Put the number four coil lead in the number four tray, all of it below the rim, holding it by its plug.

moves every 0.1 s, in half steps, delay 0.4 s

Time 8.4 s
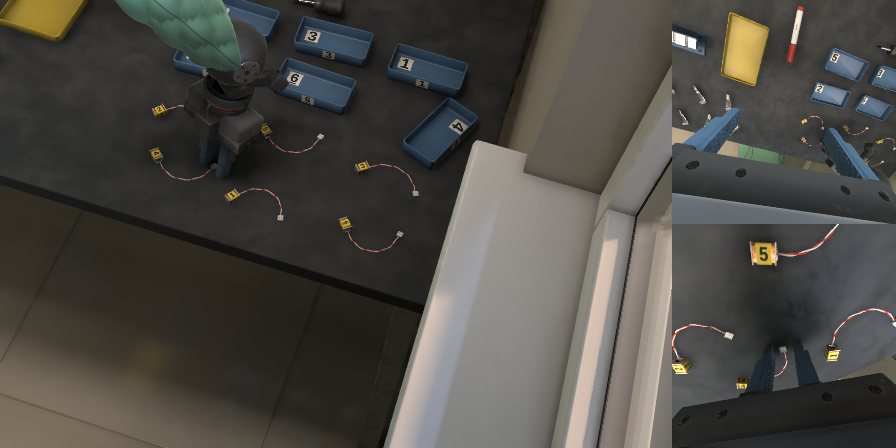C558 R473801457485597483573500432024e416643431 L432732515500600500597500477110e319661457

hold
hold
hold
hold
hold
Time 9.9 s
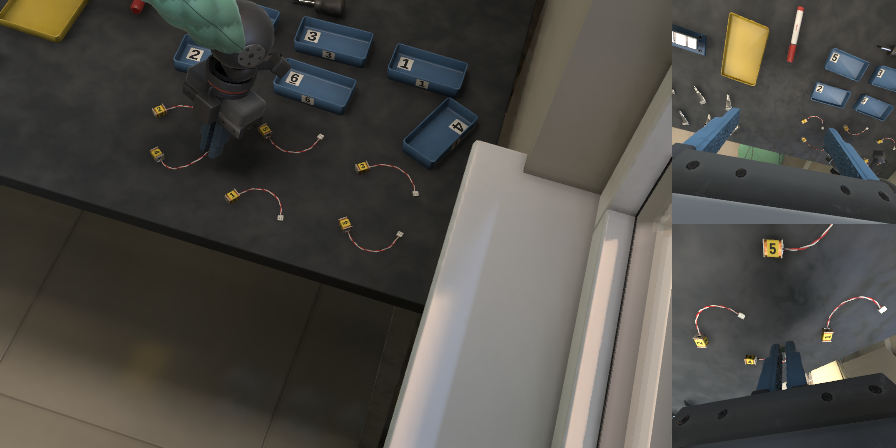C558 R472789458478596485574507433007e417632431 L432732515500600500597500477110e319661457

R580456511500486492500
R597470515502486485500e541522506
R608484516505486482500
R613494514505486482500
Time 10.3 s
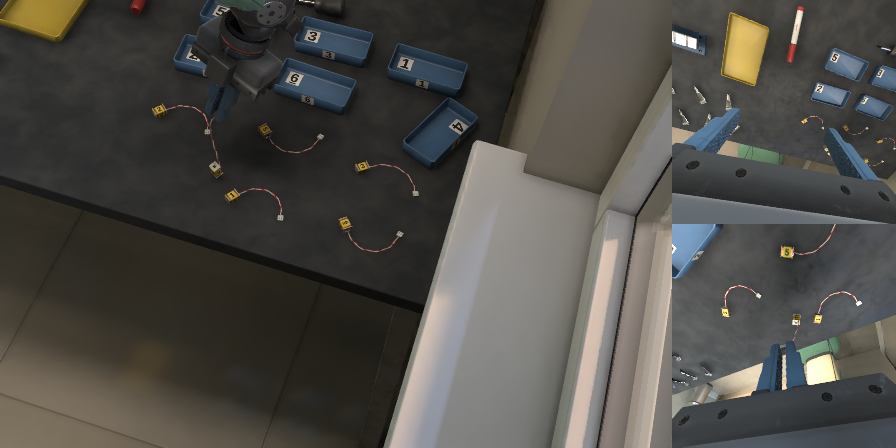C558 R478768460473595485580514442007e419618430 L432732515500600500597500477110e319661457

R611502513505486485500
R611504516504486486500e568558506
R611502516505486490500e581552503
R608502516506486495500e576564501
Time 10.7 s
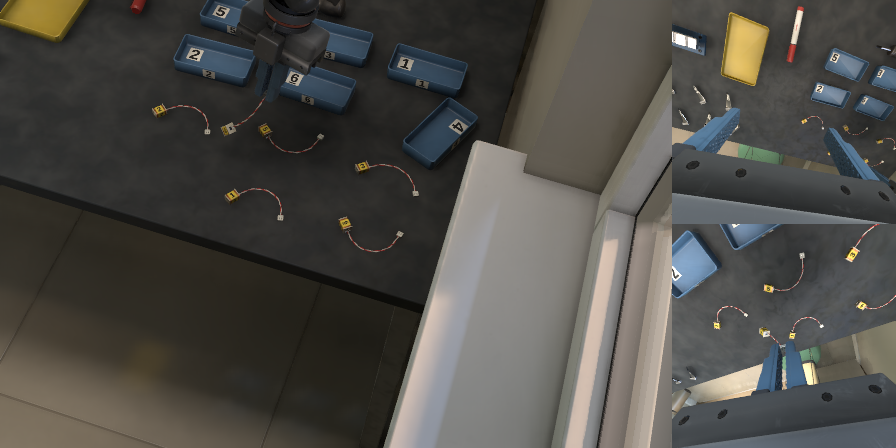C558 R498763463484598485587506451007e426620431 L432733515500600500597500477110e319661457

R607502514504486499500e568578498
R604502514501486499500e575582497
R594500512501488499500e568586492 Le523510496
R579500510501490499500e559578490
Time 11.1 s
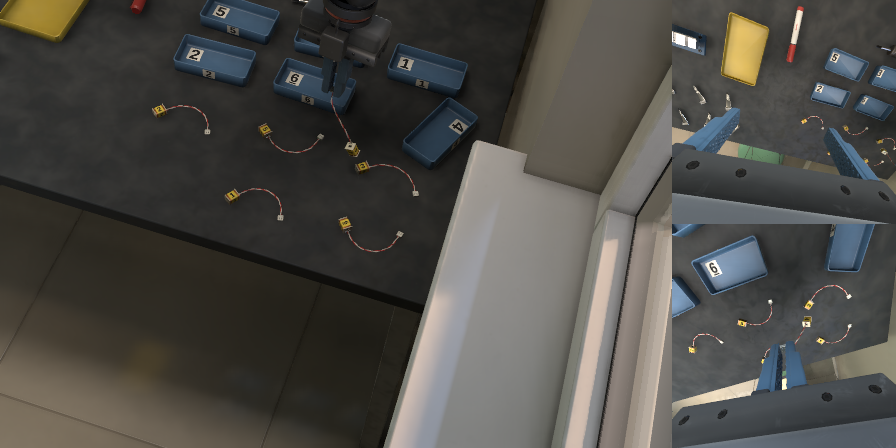C558 R518764466493599486591501459007e436624431 L432732515500600500597500477110e319661457

R559500509501492499500
R544498507501494499500
R528496504
R517496501500498500500
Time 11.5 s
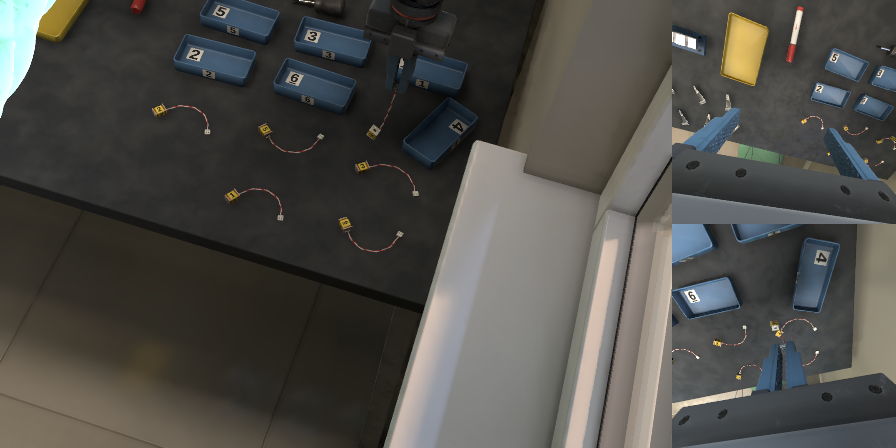C558 R540765470495599487595501468007e449636431 L432733515500600500597500477110e319661457

R507496499500498500500
hold
hold
hold
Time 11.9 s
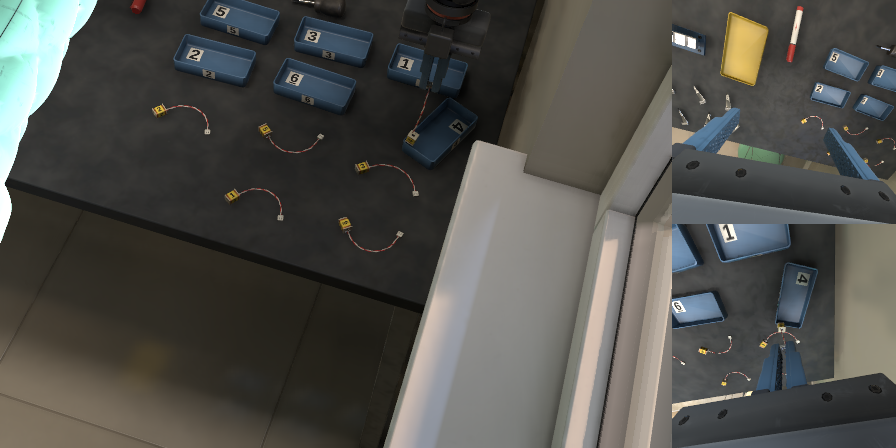C558 R550765472496599487596500472007e456641429 L432733515500600500597500477110e319661457

L497496497
hold
R494494500
hold
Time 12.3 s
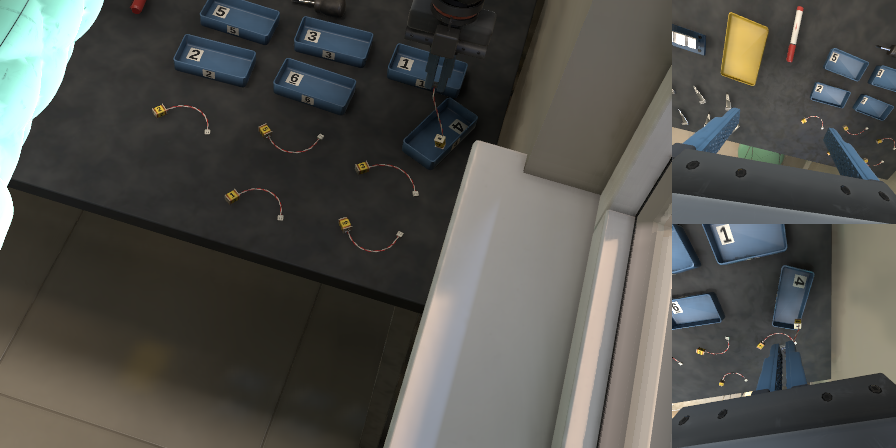C558 R552766472496599486596500473007e457642429 L432732515500600500597500477110e319661457

R494494500
hold
hold
hold
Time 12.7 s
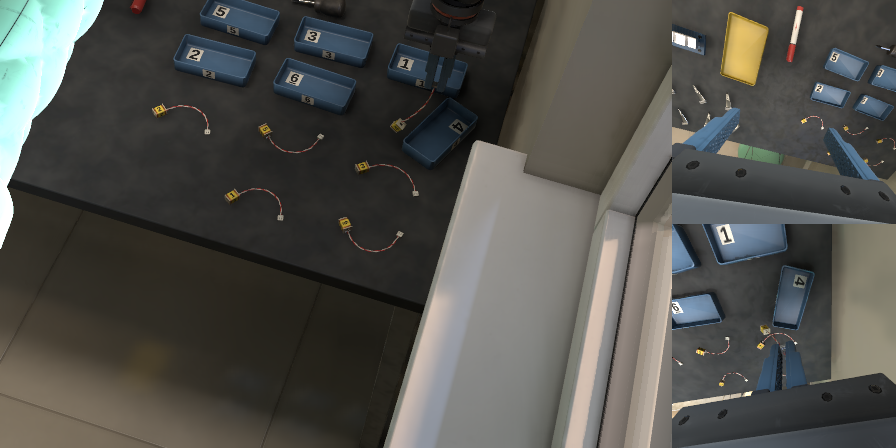C558 R551765472496599487596500473007e457642429 L432732515500600500597500477110e319661457

hold
hold
hold
hold
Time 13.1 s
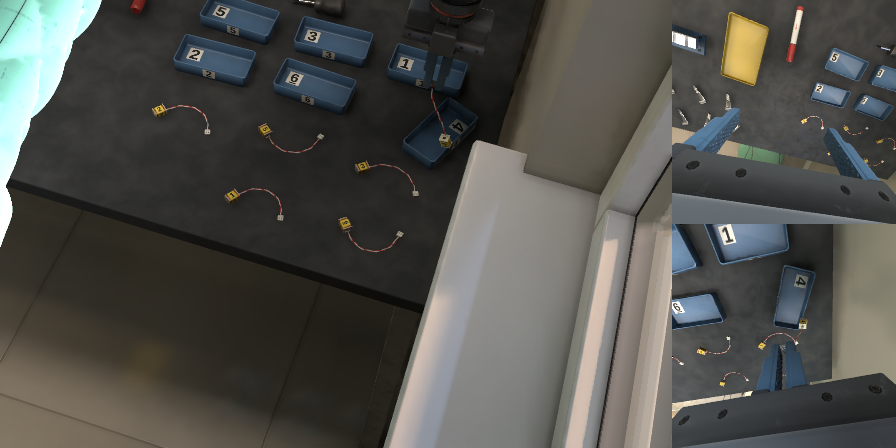C558 R551765472496599486596500473007e457642429 L432732515500600500597500477110e319661457

hold
hold
hold
hold
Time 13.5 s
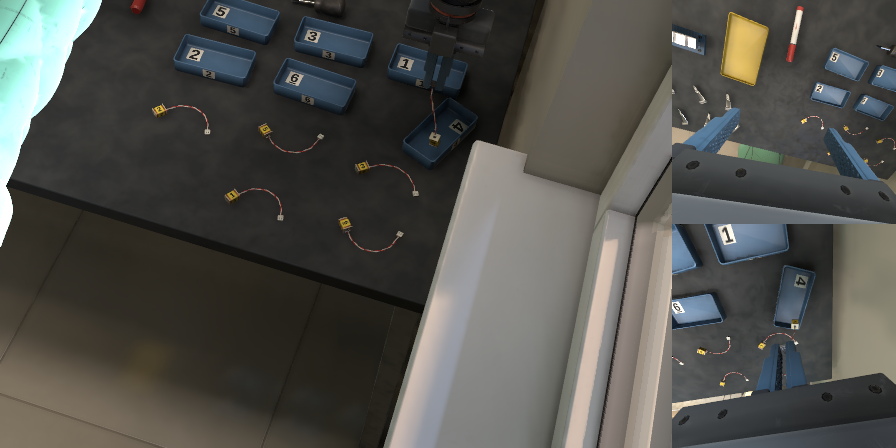C558 R551765472496599486596500473007e457642429 L432732515500600500597500477110e319661457

hold
hold
hold
hold
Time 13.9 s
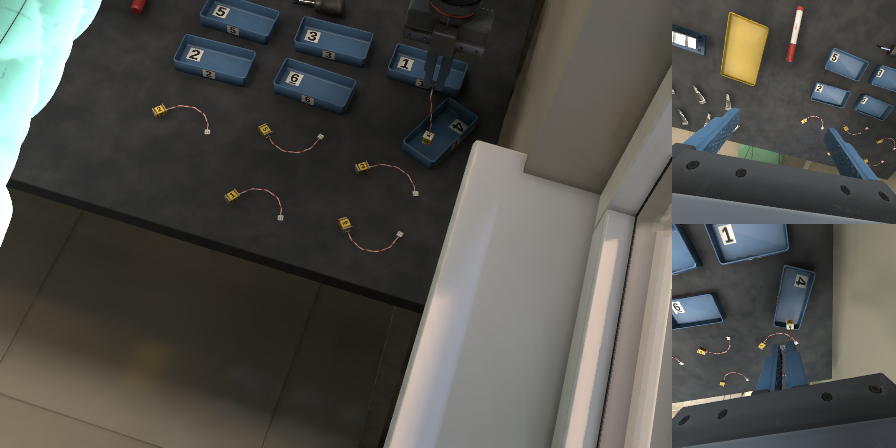C558 R551765472496599486596500473007e457642429 L432732515500600500597500477110e319661457

hold
hold
hold
hold
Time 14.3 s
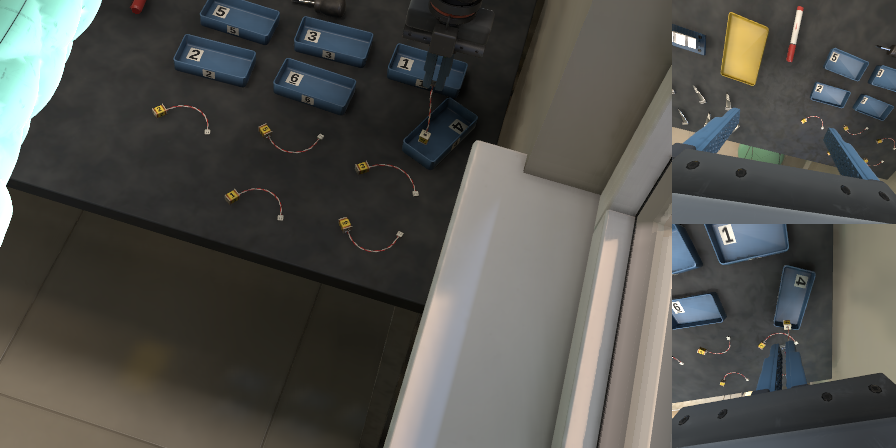C558 R551765472496599486596500473007e457642429 L432732515500600500597500477110e319661457

hold
hold
R494514500
R496532504501500499500
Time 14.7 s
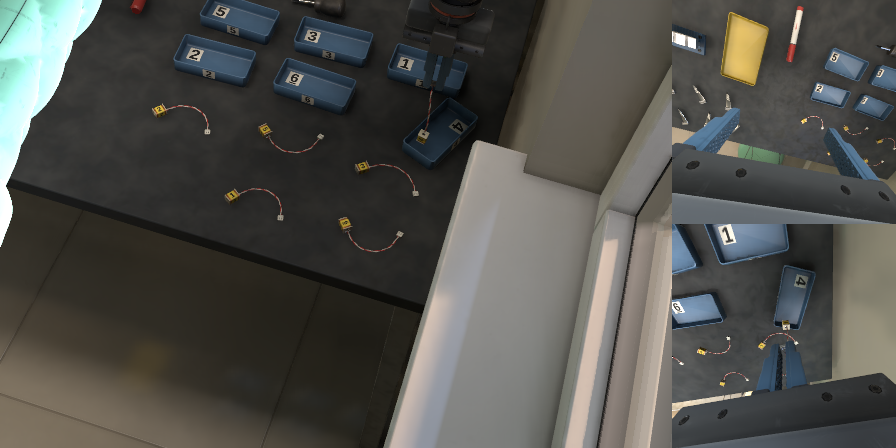C558 R551765472496599486596500473007e457642429 L432732515500600500597500477110e319661457

R504536513
R519524524
R531514529
R538508533
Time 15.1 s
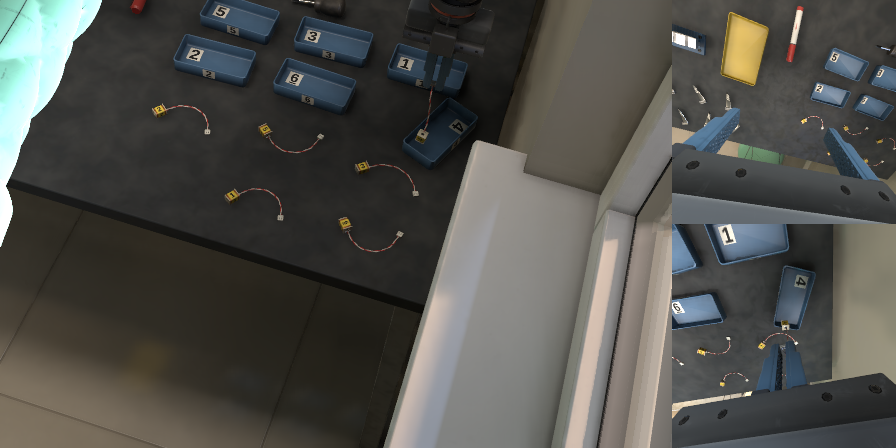C558 R551768472496599486596500473007e457645429 L432732515500600500597500477110e319661457

R539510532
R540514529
R536522525501496499500
R531526523501492499500
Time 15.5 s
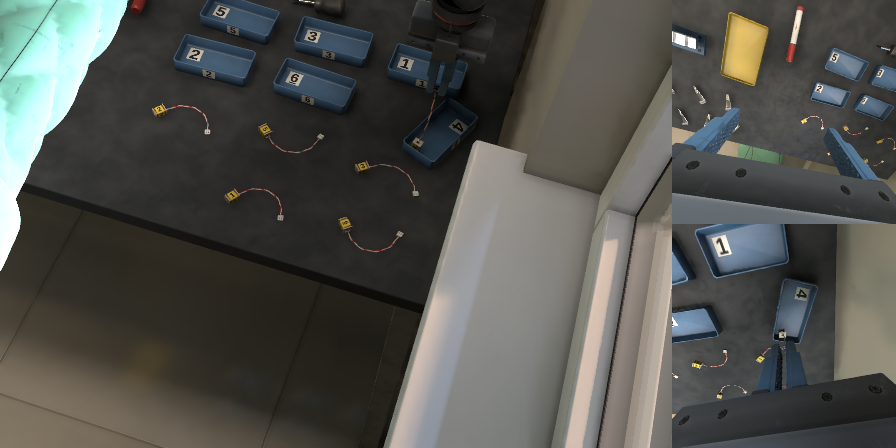C558 R555773477496599487596500473007e463651427 L432733515500600500597500477110e319661457

R522534515501484499500
R512540505501478501500
R495542491503476500500
R483540478501476499500
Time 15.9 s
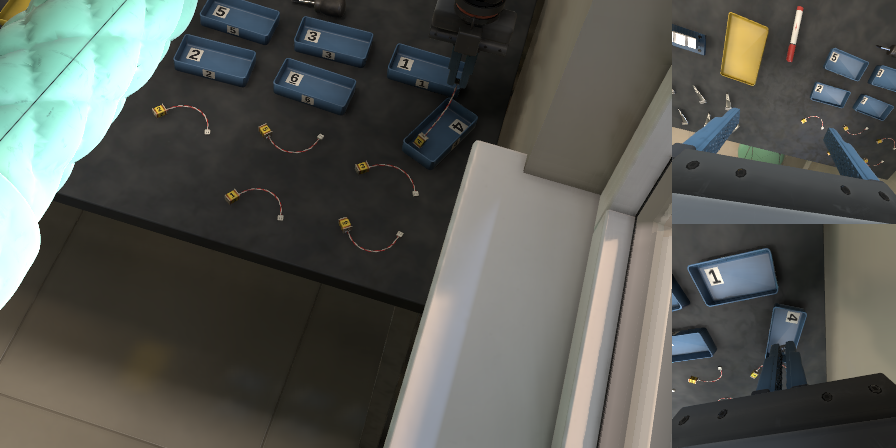C558 R563777483496599486596500474007e475660422 L432732515500600500597500477110e319661457

R476538479501476499500
R484536482500480500500 L493496498
R492532488500488500500
R498526491500494500500 L499498499
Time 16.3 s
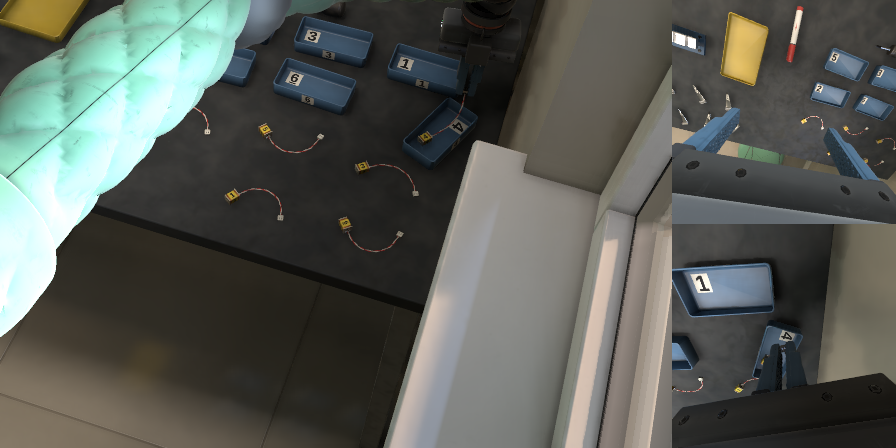C558 R567786486498599486599500487007e482671417 L432732515500600500597500477110e318661457

R496520496
R496514496
R495508494
hold
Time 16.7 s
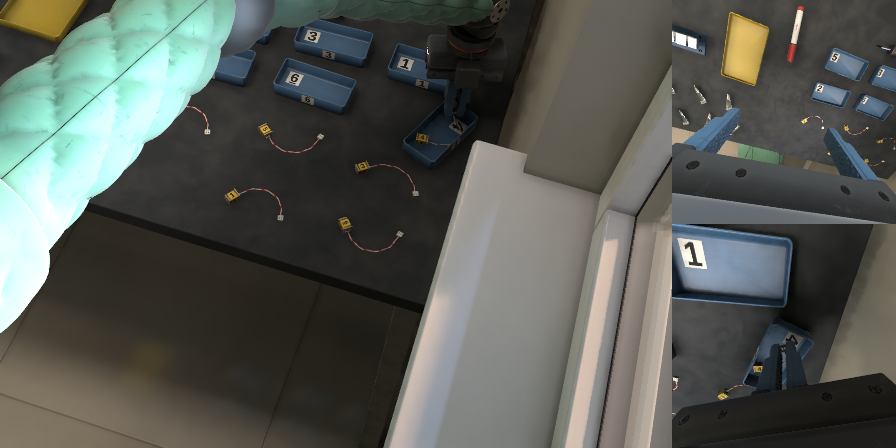C558 R564795483500599486600500501007e480675417 L432732515500600500597500477110e318661457

hold
hold
R496492496
R497492494500500500510
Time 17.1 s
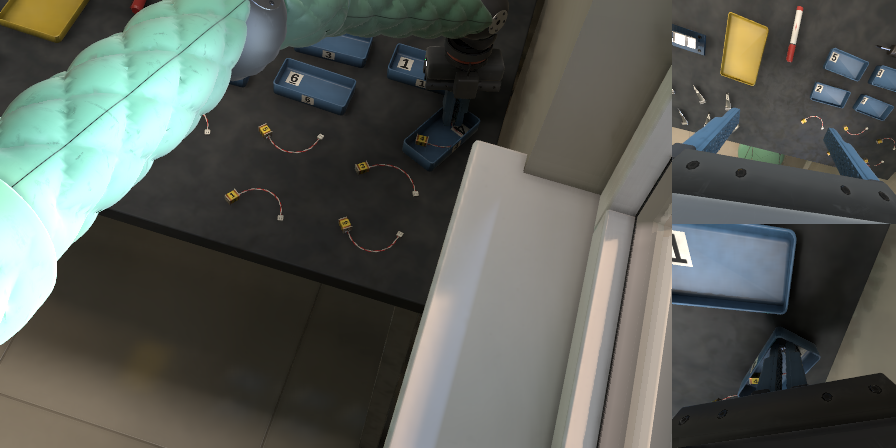C558 R564800482500599486600500502007e482680414 L432733515500600500597500477110e318661457

R497492494500500500507
hold
hold
R494484497
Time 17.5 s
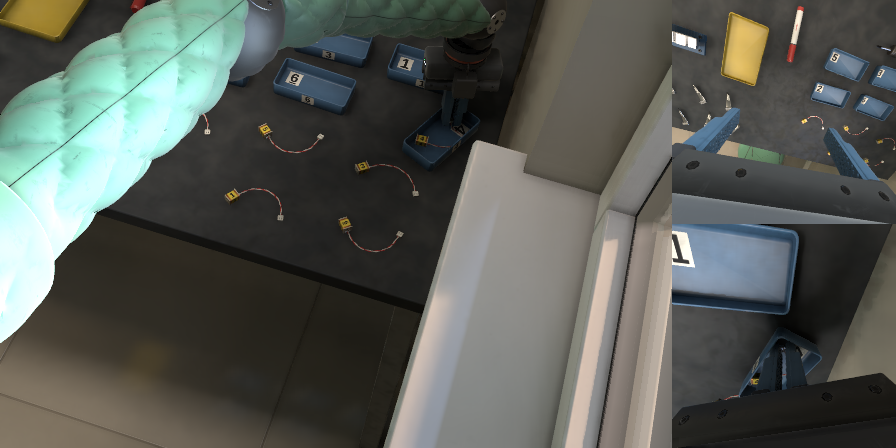C558 R564799483500599486600500502007e482680414 L432733515500600500597500477110e318661457

R494464497
R496436498
R497410497e498454513
R496396498
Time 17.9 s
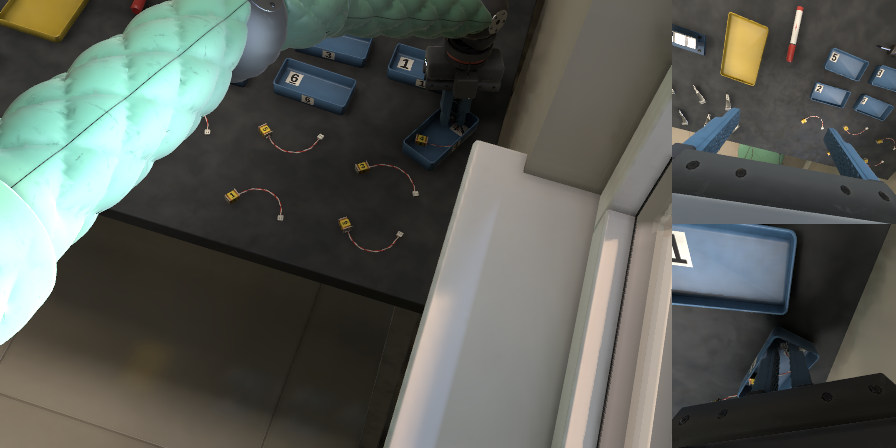C558 R564799482500599485600500502014e482680414 L432733515500600500597500477110e319661457

R499388499501500499500
R497402497
R499420499
R497452497
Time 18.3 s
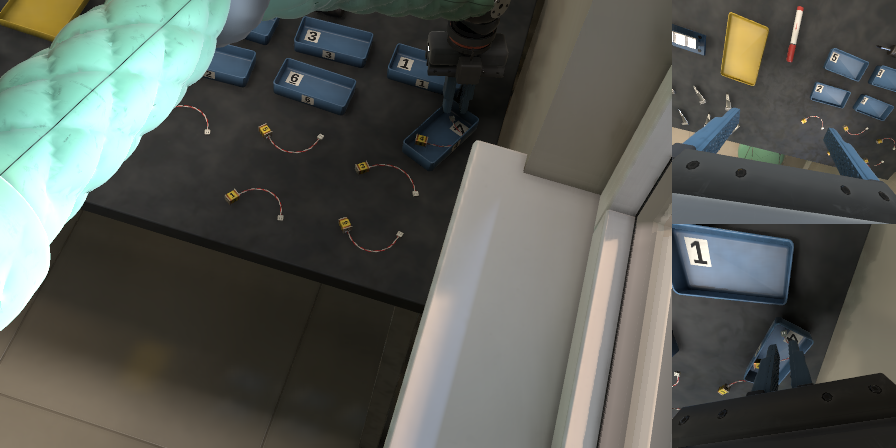C558 R564789483500599486600500502014e477670419 L432733515500600500597500477110e318661457

hold
hold
R496494498
R496492498
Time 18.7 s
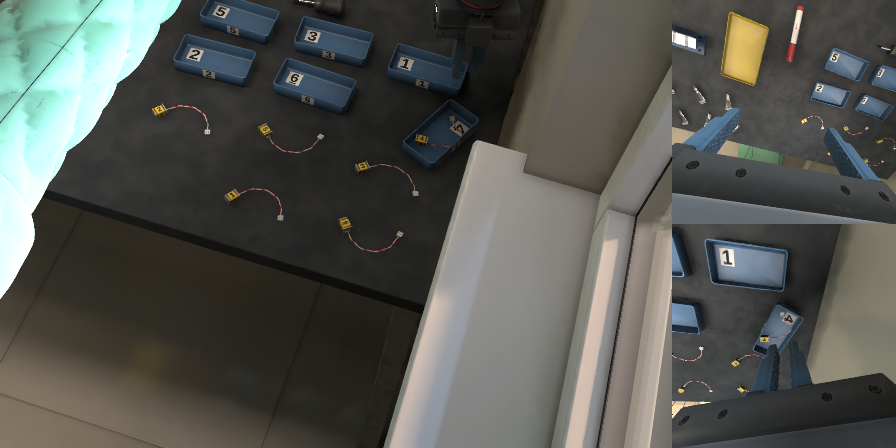C558 R564770482501599487600499502014e470654425 L432732515500600500597500477110e319661457

hold
R496494498501500501500
hold
hold
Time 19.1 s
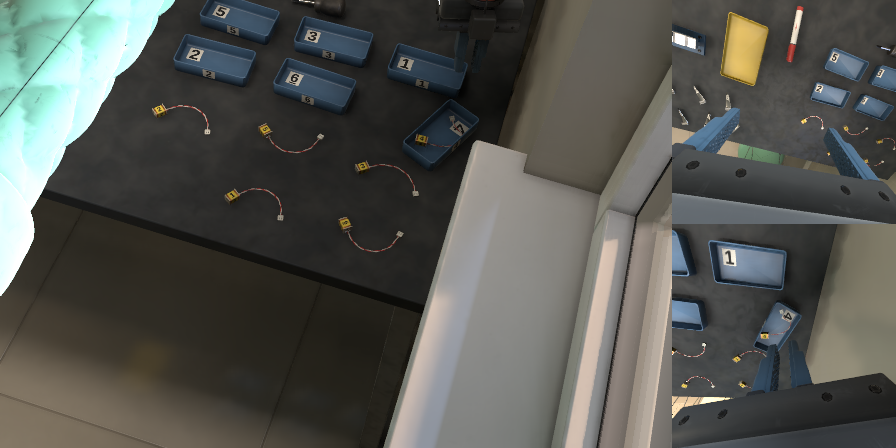C558 R564768482501599486600499502014e470652425 L432733515500600500597500477110e319661457

hold
hold
hold
hold
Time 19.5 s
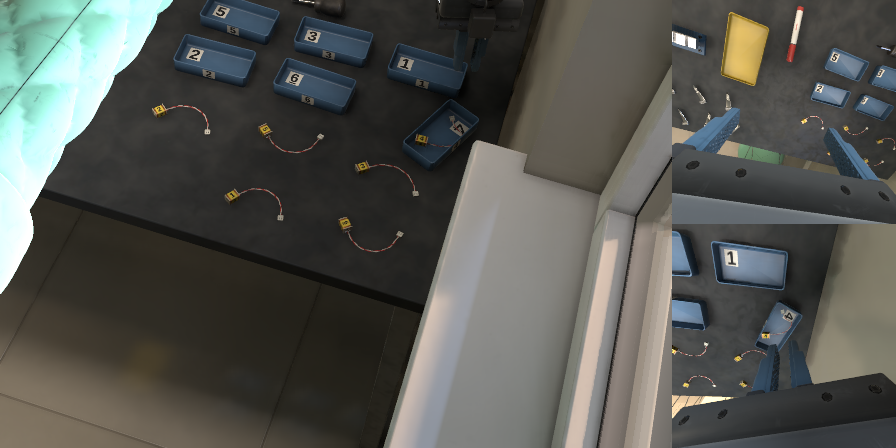C558 R564767483500599487600500502014e470652425 L432732515500600500597500477110e318661457

hold
hold
hold
hold
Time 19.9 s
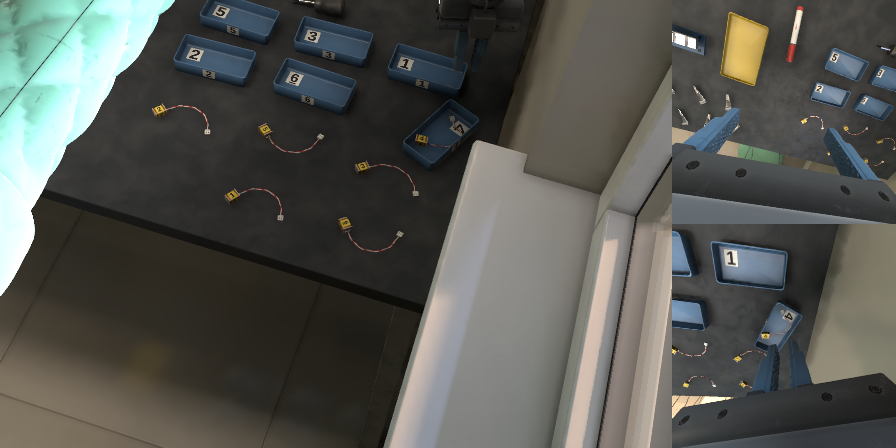C558 R564767483500599487600500502014e470652425 L432733515500600500597500477110e319661457

hold
hold
hold
hold
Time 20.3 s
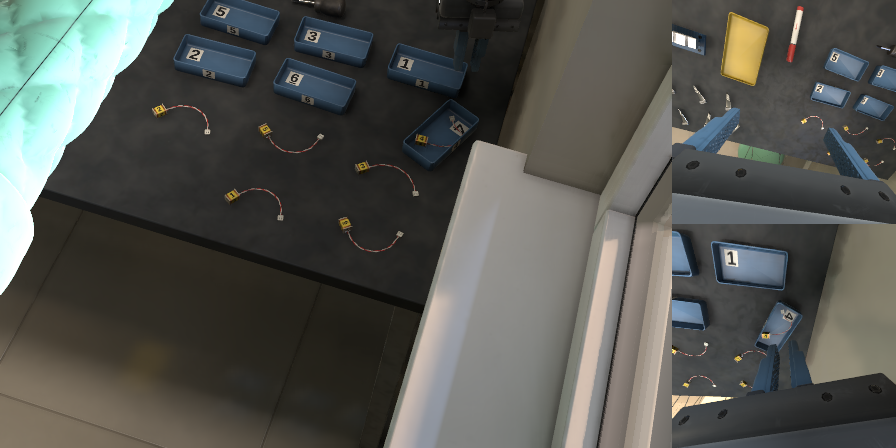C558 R564767483500599487600500502014e470652425 L432733515500600500597500477110e319661457

done
